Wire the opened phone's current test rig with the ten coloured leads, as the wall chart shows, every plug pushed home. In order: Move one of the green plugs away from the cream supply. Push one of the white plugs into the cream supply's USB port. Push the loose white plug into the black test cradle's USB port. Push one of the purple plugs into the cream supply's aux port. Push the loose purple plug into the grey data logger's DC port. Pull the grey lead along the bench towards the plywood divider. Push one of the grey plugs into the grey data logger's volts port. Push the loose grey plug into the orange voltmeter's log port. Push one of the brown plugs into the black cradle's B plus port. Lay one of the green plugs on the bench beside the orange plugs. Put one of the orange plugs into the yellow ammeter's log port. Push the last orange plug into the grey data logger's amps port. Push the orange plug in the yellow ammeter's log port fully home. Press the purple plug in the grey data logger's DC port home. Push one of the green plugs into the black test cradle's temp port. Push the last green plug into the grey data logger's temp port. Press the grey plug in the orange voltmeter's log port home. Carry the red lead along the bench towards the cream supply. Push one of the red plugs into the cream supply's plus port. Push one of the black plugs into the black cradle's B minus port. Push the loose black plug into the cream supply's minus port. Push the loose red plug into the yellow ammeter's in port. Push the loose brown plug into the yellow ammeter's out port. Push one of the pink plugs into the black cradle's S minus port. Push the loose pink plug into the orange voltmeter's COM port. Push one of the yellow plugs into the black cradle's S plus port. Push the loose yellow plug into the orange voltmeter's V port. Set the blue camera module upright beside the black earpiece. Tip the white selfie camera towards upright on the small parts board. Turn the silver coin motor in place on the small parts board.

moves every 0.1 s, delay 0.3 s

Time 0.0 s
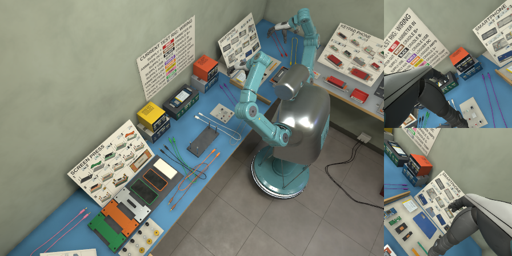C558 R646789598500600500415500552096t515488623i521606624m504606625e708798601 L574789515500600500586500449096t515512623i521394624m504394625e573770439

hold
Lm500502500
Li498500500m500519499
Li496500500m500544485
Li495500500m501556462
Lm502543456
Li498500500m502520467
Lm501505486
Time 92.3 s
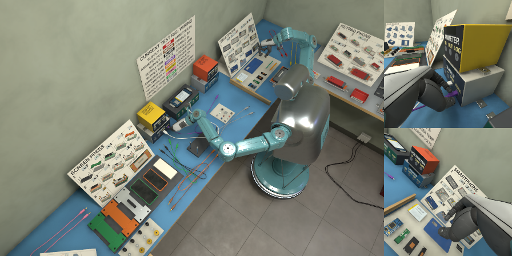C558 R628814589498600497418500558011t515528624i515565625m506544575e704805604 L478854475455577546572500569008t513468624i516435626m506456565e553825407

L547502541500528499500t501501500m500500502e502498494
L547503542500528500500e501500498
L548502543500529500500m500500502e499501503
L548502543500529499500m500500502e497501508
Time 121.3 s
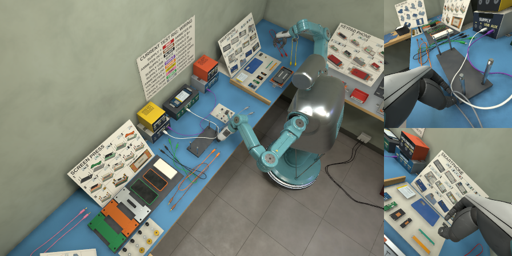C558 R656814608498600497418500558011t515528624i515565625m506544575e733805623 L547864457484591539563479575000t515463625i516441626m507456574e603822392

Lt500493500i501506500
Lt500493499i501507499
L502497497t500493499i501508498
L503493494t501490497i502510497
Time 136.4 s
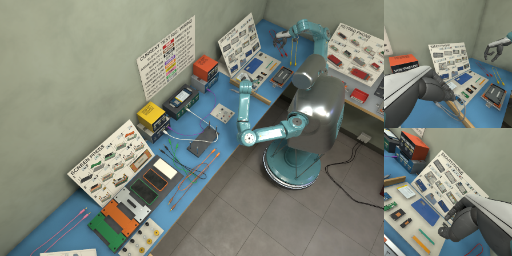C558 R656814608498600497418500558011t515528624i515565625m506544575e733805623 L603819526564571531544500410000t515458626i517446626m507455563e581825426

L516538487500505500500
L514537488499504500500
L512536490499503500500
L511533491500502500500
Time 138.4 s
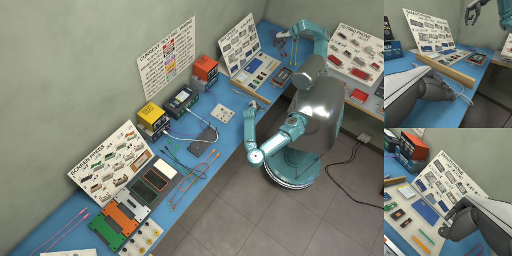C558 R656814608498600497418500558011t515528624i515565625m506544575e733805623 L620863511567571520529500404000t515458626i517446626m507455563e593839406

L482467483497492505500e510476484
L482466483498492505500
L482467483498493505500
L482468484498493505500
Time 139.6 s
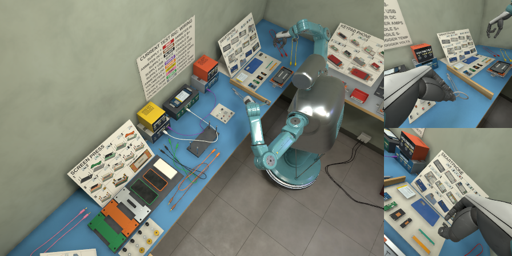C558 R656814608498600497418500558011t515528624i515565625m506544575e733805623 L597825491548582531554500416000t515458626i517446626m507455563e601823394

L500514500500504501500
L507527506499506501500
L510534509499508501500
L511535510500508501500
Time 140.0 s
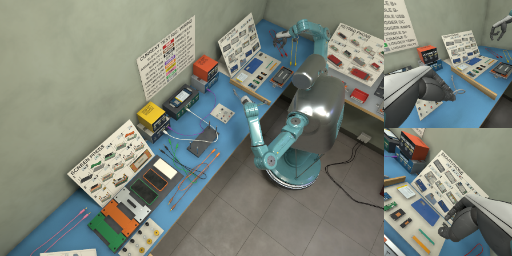C558 R656814608498600497418500558011t515528624i515565625m506544575e733805623 L595825489548582530553500415000t515458626i517446626m507455563e602823394

L511535509500508501500
L511535509499508501500
L511535510499508501500
L510534510500507501500
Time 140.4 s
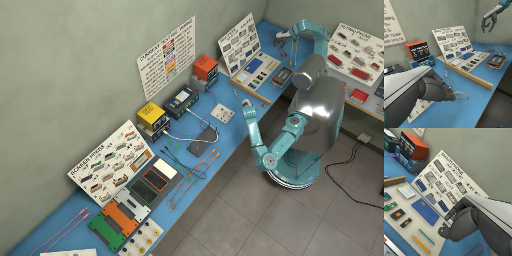C558 R656814608498600497418500558011t515528624i515565625m506544575e733805623 L599840493550583524542500409000t515457626i517446626m507455563e602825393

L510534509500507501500
L510533508500507501500e495507505
L509527507500506501500
L506519506500504501500
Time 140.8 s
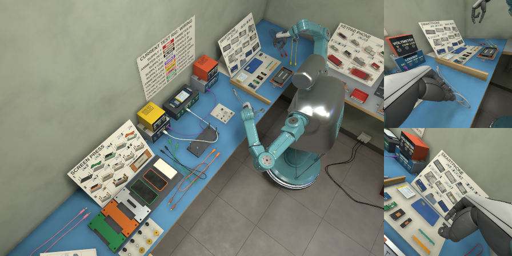C558 R656814608498600497418500558011t515528624i515565625m506544575e733805623 L604854496551584517532500405000t515457626i517446626m507455563e600829396

L504510503500502501500
hold
hold
hold
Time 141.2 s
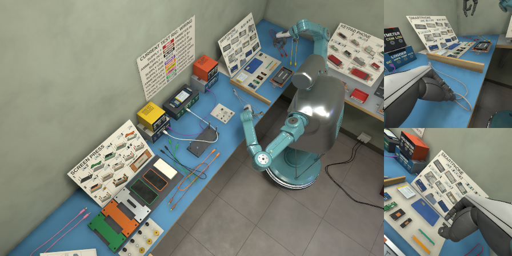C558 R656814608498600497418500558011t515528624i515565625m506544575e733805623 L607863499552585514526500403000t516457626i517446626m507455563e598832398

hold
Lt501480492i503521491m500500501
Lt500493496i501509496m500501505
Lt500507498i499494499m500501509
Lt499512499i498490499m499499508
Lt499513499i498490499m499500506
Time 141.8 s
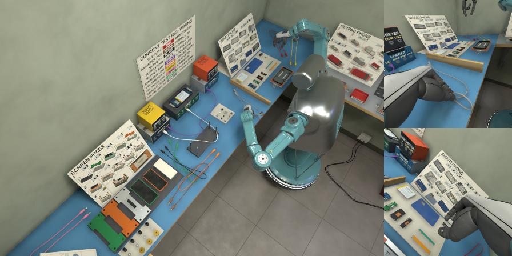C558 R656814608498600497418500558011t515528624i515565625m506544575e733805623 L607863499551585514526500403000t516458626i518445626m507455564e598832397

Lm500501503
Lt500503500i500498500m500501502
hold
Li500501500
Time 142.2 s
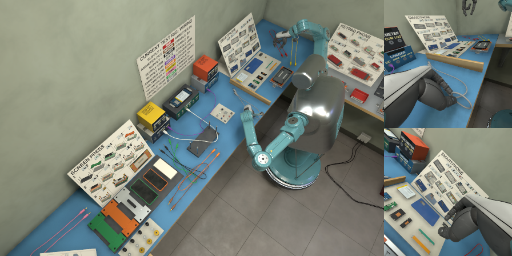C558 R656814608498600497418500558011t515528624i515565625m506544575e733805623 L607863499551585514526500403008t515469624i515437625m506456573e598832397

hold
L499496499
L498488498
L494479500500499500500
L490472507500495499500
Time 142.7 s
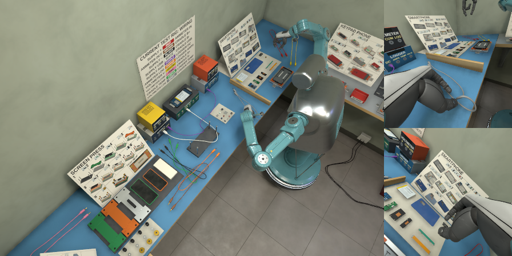C558 R656814608498600497418500558011t515528624i515565625m506544575e733805623 L607863499551585514526500403009t515470624i515436625m506456574e598831397

L485472519500490498500
L480478534501484498500
L478485541501479497500
L480491540502475497500
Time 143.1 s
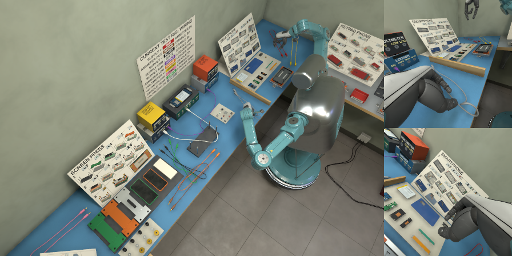C558 R656814608498600497418500558011t515528624i515565625m506544575e733805623 L604854500551584516531500405009t515470624i515436625m506456574e595831401

L484495535502474498500
L489500529502473499500
L492504524502472500500
L495507520503471500500
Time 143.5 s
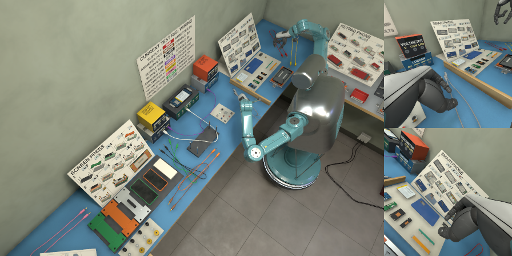C558 R656814608498600497418500558011t515528624i515565625m506544575e733805623 L595848517547582533558499419009t515470624i515436625m506456574e587832413

L496508520503469500500
L495510521502467500500e486506542
L495510522502466500500
L496510522503466500500
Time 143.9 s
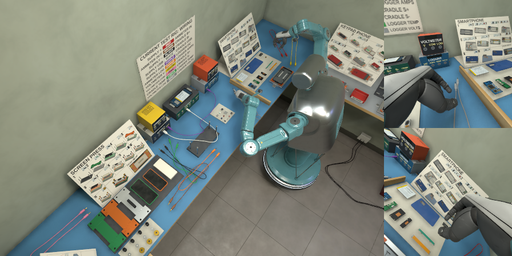C558 R656814608498600497418500558011t515528624i515565625m506544575e733805623 L591849528530580551586500449009t515470624i515437625m506456574e583834424

L497510522503466500500e494502566
L497510522502467499500e499488566
L497508520501471500500e502480557
L498506515501478500500e504482542
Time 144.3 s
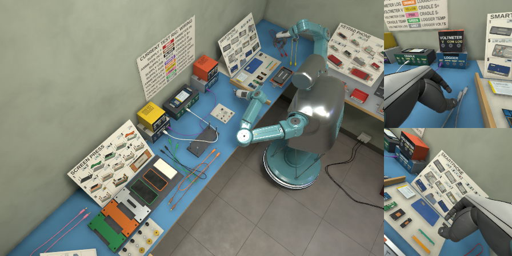C558 R656814608498600497418500558011t515528624i515565625m506544575e733805623 L588853537503578563600501495009t515470624i515437625m506456574e578836448

L498504509500486500500e504488526
hold
hold
L501501499500500500500
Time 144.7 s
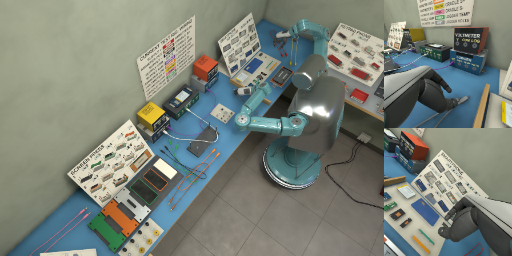C558 R656814608498600497418500558011t515528624i515565625m506544575e733805623 L586856545479577561594500533009t515470624i515437625m506456574e580830466

L500501500
hold
L499502504500499500500t500498500i500501500e500497503
L498504510500498500500t501492498i501506498m500500499e502492510
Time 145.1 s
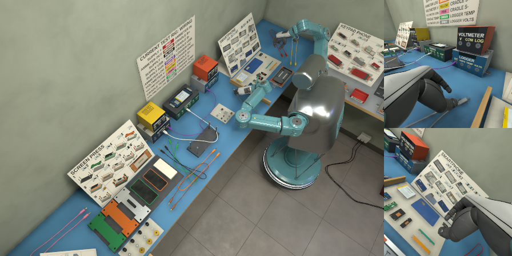C558 R656814608498600497418500558011t515528624i515565625m506544575e733805623 L586856545478577560594500535009t515470624i515437625m506456574e580829467

L496507518500496500500t500498500i500501500m500500501e504487518
L494510525500494500500t500492498i501507498m500500498e507483525
L494512524500494500500t499501501i499498501m500500501e509484525
L496513517500496500500t500495499i500504499m500500499e507488517
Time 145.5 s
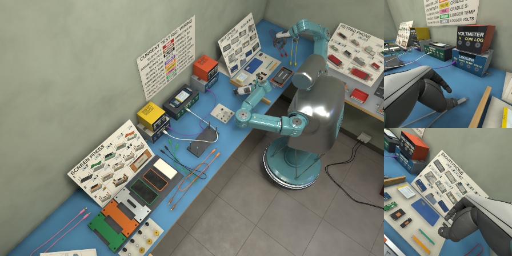C558 R656814608498600497418500558011t515528624i515565625m506544575e733805623 L585857548476577560593500537003t516466624i516440624m506456574e581826471

L498514508500498500500t500505501i499496501m500500501e504492509
L499514502e502496504
L501510497e500496499
L504505492i500498501e499494497
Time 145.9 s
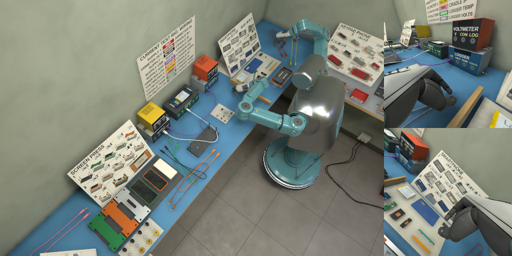C558 R656814608498600497418500558011t515528624i515565625m506544575e733805623 L582863556472577558590500544000t515464624i516441624m506456573e584821479

L504501491e498492495
L501501493e499492497
Lt499501500e500494498
hold
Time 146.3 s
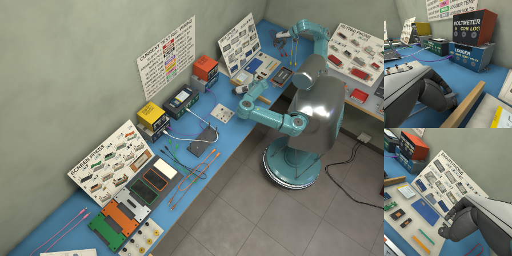C558 R656814608498600497418500558011t515528624i515565625m506544575e733805623 L583866555472576558590500544006t516468624i516438625m506456574e584819478

Lt498500500i499500500
hold
hold
Lt499496500i501505500
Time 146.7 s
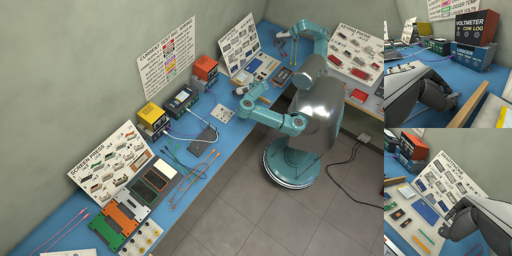C558 R656814608498600497418500558011t515528624i515565625m506544575e733805623 L583866553472576558590500544007t516469624i515438625m506456574e584817477

hold
Lt499495500i500506500
Lt499495500i500505500
Lt499499500i500501500
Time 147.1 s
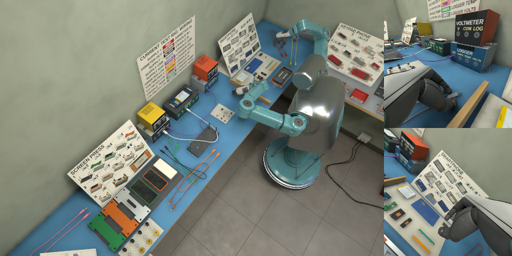C558 R656814608498600497418500558011t515528624i515565625m506544575e733805623 L583866553472576558590500544003t516467625i516442626m506456574e584817477

L500501500t499493497i501507497m500500499
Lt500486495i502514494m500500497
Lt501481493i504518492
Lt500487496i502511496m500500497
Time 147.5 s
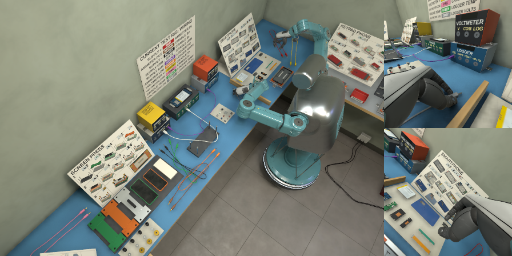C558 R656814608498600497418500558011t515528624i515565625m506544575e733805623 L583866553472577558590500544001t516466625i516443626m506456574e584817477

Lt499492498i500506498m500500497
Lm500500497
Lt500492497i500508497m500500497
L500497499t500490496i502510496m500500497e500493499
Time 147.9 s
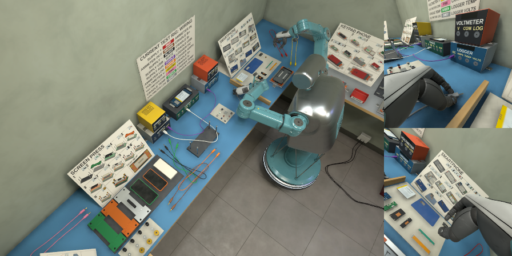C558 R656814608498600497418500558011t515528624i515565625m506544575e733805623 L583866553472577558590500544000t516465624i517444625m506456570e584817477

L501492498t500492497i502509497m500500497e502485500
L497485501500497500500i501507498m500500497e503480501
L491482505500494500500t501492498m500500497
L483484512500490500500m500500497
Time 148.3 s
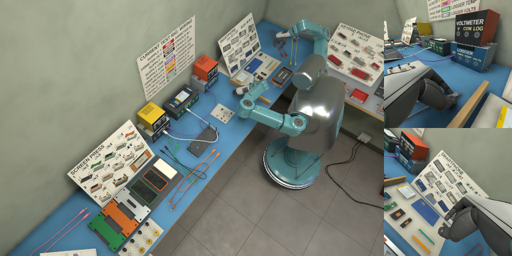C558 R656814608498600497418500558011t515528624i515565625m506544575e733805623 L583865553472577558590500544000t516465624i516444625m506456567e584814477

L476489517500486500500t501493498m500499498
L472493520500484500500
L471497520500483500500t501492498i502509497
L472499518500485501500t501490497i502511496
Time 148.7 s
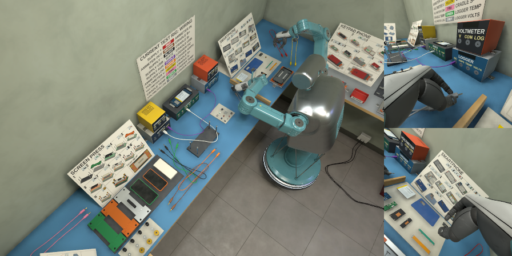C558 R656814608498600497418500558011t515528624i515565625m506544575e733805623 L575858558463577552581500558001t516465624i516443626m506455563e587810482

L474501517500487501500t501488496i502512495
L478503515501491501500t502486495i502514494
L483504512501495500500t502484495i502515494e508513514
L489504507t502483494i503517493e503514507
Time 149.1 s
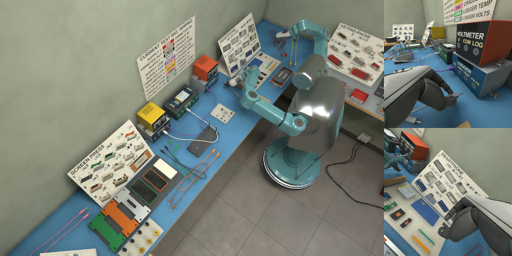C558 R656814608498600497418500558011t515528624i515565625m506544575e733805623 L563858566453577543567500574000t516465624i516444625m506455563e593813493

hold
L499500501500500501500t502486495i503514494
Lt501491497i501509497
Lt501493498i501507498
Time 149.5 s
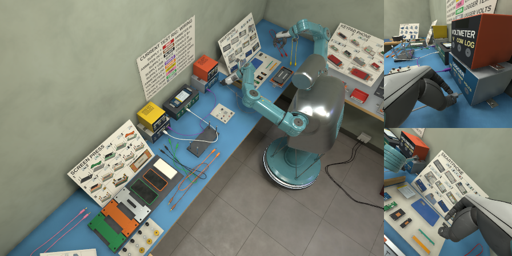C558 R656814608498600497418500558011t515528624i515565625m506544575e733805623 L559859568452577542565500576000t516464624i516444625m506455563e595817497

hold
L497500500
L493500501
L493500502
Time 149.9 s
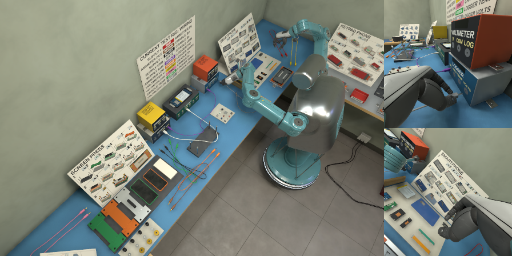C558 R656814608498600497418500558011t515528624i515565625m506544575e733805623 L559859568451577542565500576001t516465624i516443625m506455563e595817497

L496500503
L497500503
L497500503
L497500503
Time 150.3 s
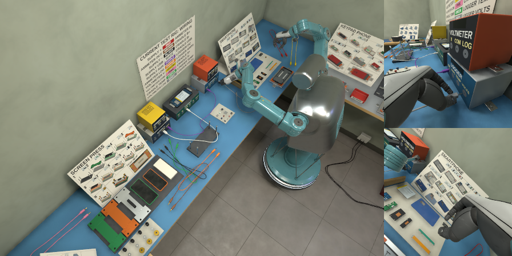C558 R656814608498600497418500558011t515528624i515565625m506544575e733805623 L557859569451577542565500576001t516465624i516443626m506455563e596817497

L497500503e501505502
hold
Lt502492498i501509497
Lt503490497i502511496
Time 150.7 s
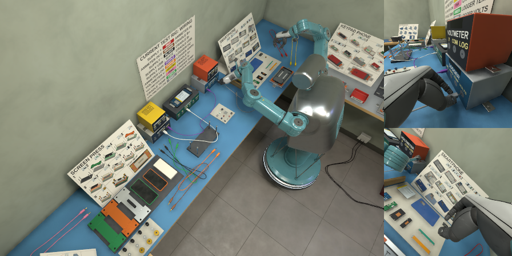C558 R656814608498600497418500558011t515528624i515565625m506544575e733805623 L556859570451577542565500576001t515465624i516443626m506455563e596818498

Lt503488496i502513495
Lt503486495i503515494
L500500502t503484494i503516493
L501500503t503483494i503517493
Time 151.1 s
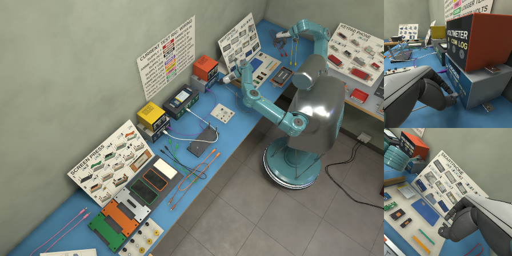C558 R656814608498600497418500558011t515528624i515565625m506544575e733805623 L556859570451577542565500576000t516465624i516444625m506455563e596819498

L501500503
hold
L499500502
hold
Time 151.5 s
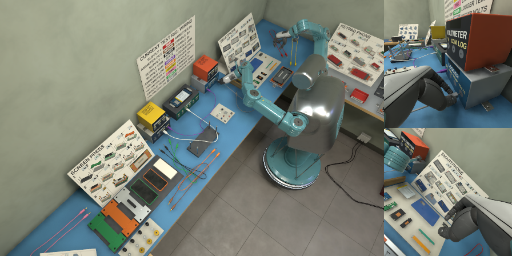C558 R656814608498600497418500558011t515528624i515565625m506544575e733805623 L556859571451577541565500576000t517464624i516444625m506455563e597819499

hold
L497500504t502480492i504520491
L495500506t503473488i506527486
L494501506501500500500t504472487i506528485
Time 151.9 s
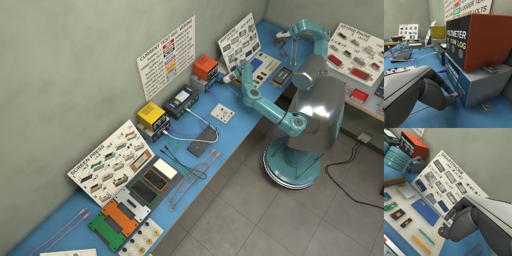C558 R656814608498600497418500558011t515528624i515565625m506544575e733805623 L556859571451577541565500576000t517464624i516444625m506455563e597819499

L494501507
L492501508i506529485
L492501508
hold
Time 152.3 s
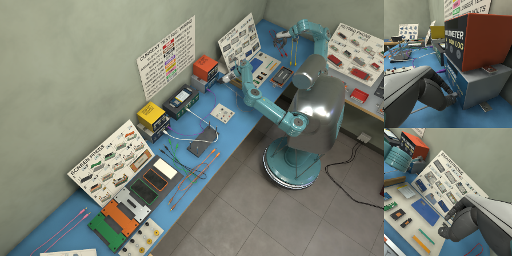C558 R656814608498600497418500558011t515528624i515565625m506544575e733805623 L555859572451577541564500577000t515463623i516444625m506455563e598819501

hold
L500500503
hold
hold
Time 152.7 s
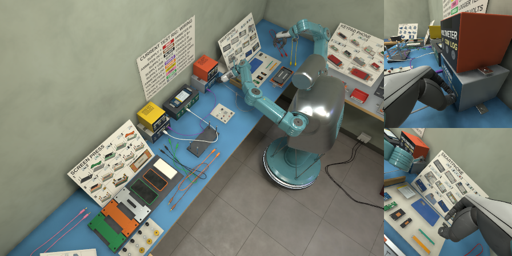C558 R656814608498600497418500558011t515528624i515565625m506544575e733805623 L553859574451577542564500576000t516463623i516443625m506455563e600820502

L502500499t502480492i504523490
L504500495t501493498i502508497
L504500496t499500500i500499500
L504498497t499501500i499499500
L506493495t498501500i499498500
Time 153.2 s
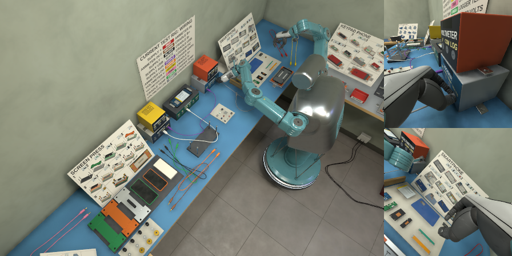C558 R656814608498600497418500558011t515528624i515565625m506544575e733805623 L553859573451576542565500576000t517463623i517443625m506455563e598819501

L508489492500501500500t499502499i499499499
L513487486500505500500t499505500i499495500m500500502
L518488480500510500500t499506500i499494500m500499504
L519493475499515500500t499505501m500500505
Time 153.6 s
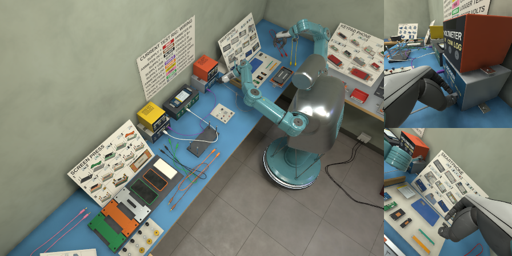C558 R656814608498600497418500558011t515528624i515565625m506544575e733805623 L555858572451576542565500576002t517465624i516441626m506455563e597818499

L519499472499519500500m500502508
L521502467500524499500m500502506
L524503463500528499500m500500503
L526504461500529499500m500500502
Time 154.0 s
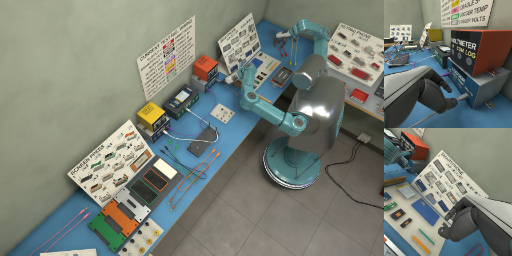C558 R656814608498600497418500558011t515528624i515565625m506544575e733805623 L562854563458576549577500564010t515471624i515435625m506455567e587813483

L526505462499529500500m500500502
L525504464499529500500
L523504467499527499500
L518503474500521499500
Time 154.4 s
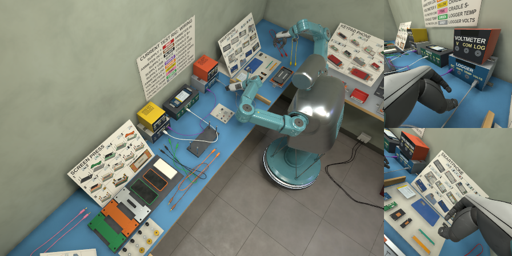C558 R656814608498600497418500558011t515528624i515565625m506544575e733805623 L573855548481576562595500530011t515471624i515435625m507456572e579813457

L512502483500514500500
L506501492500507500500
hold
hold
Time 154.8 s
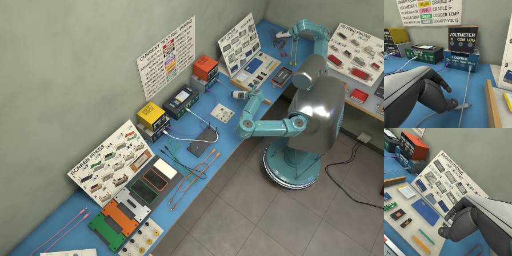C558 R656814608498600497418500558011t515528624i515565625m506544575e733805623 L583856535503576564600500494011t515471624i515435625m507456574e579815436

L500500500
L500500501
L500503506500501500500
L501507512500502500500
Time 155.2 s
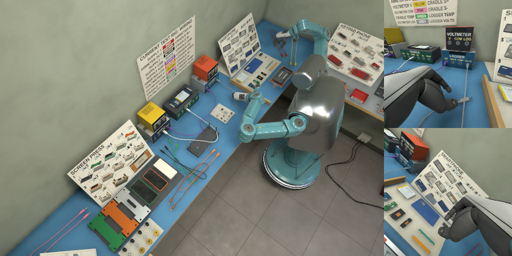C558 R656814608498600497418500558011t515528624i515565625m506544575e733805623 L584856535505576564600500492011t515471624i515435625m507456574e580815435

L501512518500502500500
L501515522500502500500
L501515518
L501514510500501500500
